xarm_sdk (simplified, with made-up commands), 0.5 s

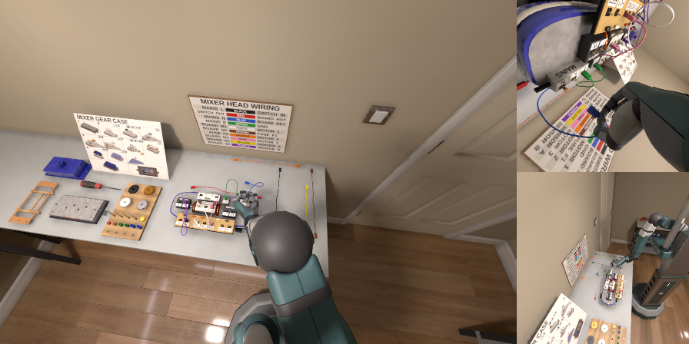R -31 617 184, 43 89 -17, -90 42 -10, 0, tips 18 39 107, 19 51 108, 7 45 63. Base. Head 82 58. Camera -51 241 930, 7 52 -85, 99 -14 0
arm.set_servo_cartesian([-31.5, 617.0, 184.1, -148.3, 78.7, -83.9])
arm.set_gripper_position(0)
arm.move_thumb(17.6, 39.1, 107.0)
arm.move_index(19.2, 51.0, 108.4)
arm.move_middle(6.9, 44.7, 62.6)
base.move(0.0, 0.0, 0.0)
head.move(82.0, 58.1)

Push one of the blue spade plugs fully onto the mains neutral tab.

arm.set_servo_cartesian([-31.5, 617.3, 162.4, -145.8, 78.6, -81.5])
arm.move_thumb(19.6, 53.5, 97.9)
arm.move_index(22.2, 37.6, 98.2)
arm.move_middle(6.9, 45.2, 62.3)
base.move(0.1, 0.0, 0.0)
